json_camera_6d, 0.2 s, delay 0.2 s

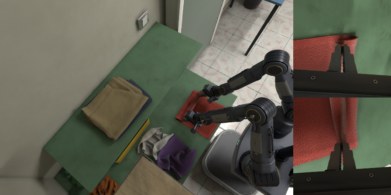R 380 -17 1325, -39 15 91, -74 -64 -21, 4. L 255 146 1266, -40 15 91, -74 -64 -22, 4. Base. Camera 2070, -10 -39 -91
{"right": {"position": [0.380, -0.017, 1.325], "rotation": [-0.549, 0.753, -0.362, -0.738, -0.641, -0.212], "gripper": 0.004}, "left": {"position": [0.255, 0.146, 1.266], "rotation": [-0.549, 0.752, -0.363, -0.735, -0.642, -0.217], "gripper": 0.004}, "base": [0.000, 0.000, 0.000]}

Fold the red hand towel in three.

{"right": {"position": [0.391, -0.005, 1.336], "rotation": [-0.548, 0.752, -0.366, -0.725, -0.645, -0.242], "gripper": 0.000}, "left": {"position": [0.265, 0.158, 1.277], "rotation": [-0.548, 0.752, -0.366, -0.726, -0.645, -0.239], "gripper": 0.000}, "base": [0.000, 0.000, 0.000]}
